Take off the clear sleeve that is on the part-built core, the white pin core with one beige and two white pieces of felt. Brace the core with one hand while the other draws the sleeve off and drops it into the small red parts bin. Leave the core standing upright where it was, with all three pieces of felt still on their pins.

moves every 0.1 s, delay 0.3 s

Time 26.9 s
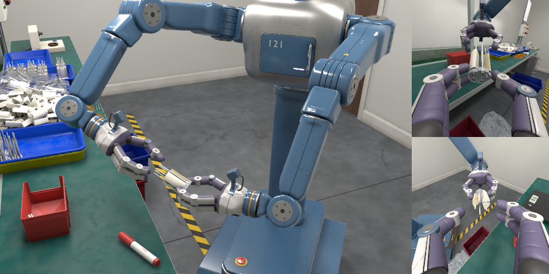C528 R468628461583543465461498408055t500464646i512536647m488536647e461551536 L489638452408500539539500592035t500526646i512474646m488475646e577578479

R514506497500500500500t500504500i500497500
R510504498t500504500i500495500m500496500
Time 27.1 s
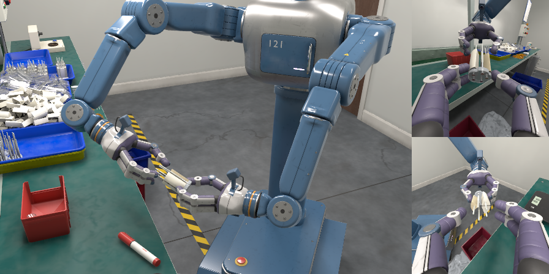C528 R472630459583543465462498408050t500466645i512533647m488534647e463551534 L489638452408500539539500592035t500526646i512474646m488475646e577578479

R506502500t500505500i500495500m500495500
R503500501t500505500i500495500m500495500
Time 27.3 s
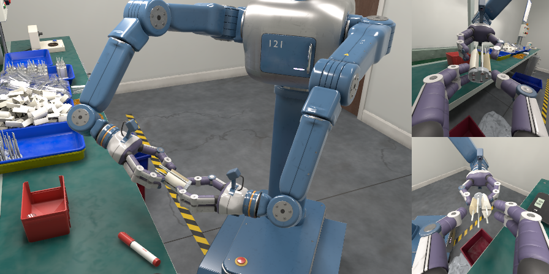C528 R476631458583543465462498408048t500467645i512532647m488532647e465552532 L489638452408500539539500592035t500526646i512474646m488475646e577578479

R502499502t500505500i500495500m500495500
R502499502t500499500i500495500m500495500
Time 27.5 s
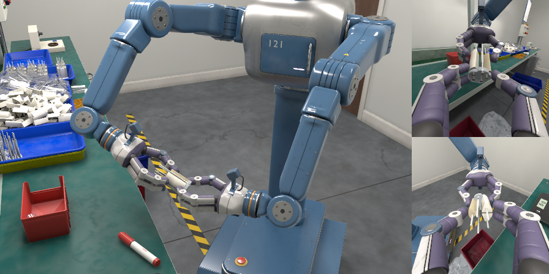C528 R478632457583543465462498407043t500470645i512530647m488531647e466552531 L489638452408500539539500592035t500526646i512474646m488475646e577578479

Rt500499500i500499500m500495500
Rm500495500
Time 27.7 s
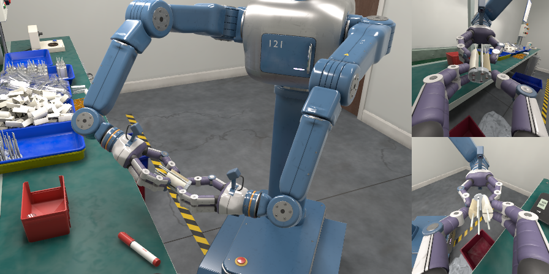C528 R478633457583543465462498407038t500472646i512527647m488528647e466552531 L489638452408500539539500592035t500526646i512474646m488475646e577578479

Rt500504499i500498499m500499499
Rt500507499i500496499m500499499
